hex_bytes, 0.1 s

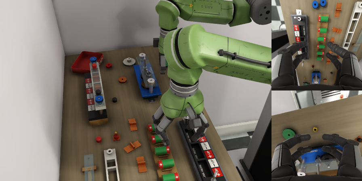R 99 633 845, 0 100 -1, 0 -1 -100, 27, tips 19 -22 130, 18 21 131, -18 22 130, -18 -22 131. L 91 533 441, 1 100 0, -98 1 -18, 56, tips 18 36 147, 18 -36 147, -18 -36 147, -18 36 147. Base. Camera 683, -2 66 75, 100 3 0

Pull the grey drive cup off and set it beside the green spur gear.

79386374A802805A54C8B8008008008008008008008008008008008008008008008008008008DB800800800800800800800800800800800800800800800
